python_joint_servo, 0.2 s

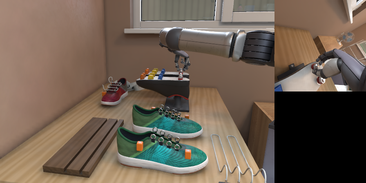R joints 104 70 -102 67 50 -82 78, -146 -613 172, 1 -1 -100, -84 54 -1, 20, tips 11 23 105, 20 57 105, 5 55 105, -8 35 47. Torso joints 748. Base. Camera 855 112 382, -66 -70 -27, -73 68 0
arm.servo_j([1.822, 1.216, -1.786, 1.171, 0.869, -1.429, 1.357])
arm.gripper.move(0.020)
arm.move_thumb(0.011, 0.023, 0.105)
arm.move_index(0.020, 0.057, 0.105)
arm.move_middle(0.005, 0.055, 0.105)
arm.move_ring(-0.008, 0.035, 0.047)
torso.move(0.748)
base.move(0.000, 0.000, 0.000)

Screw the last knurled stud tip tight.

arm.servo_j([1.939, 1.025, -1.792, 1.534, 0.989, -0.949, 0.688])
arm.gripper.move(0.025)
arm.move_thumb(0.013, 0.021, 0.105)
arm.move_middle(0.005, 0.057, 0.105)
arm.move_ring(-0.008, 0.034, 0.053)
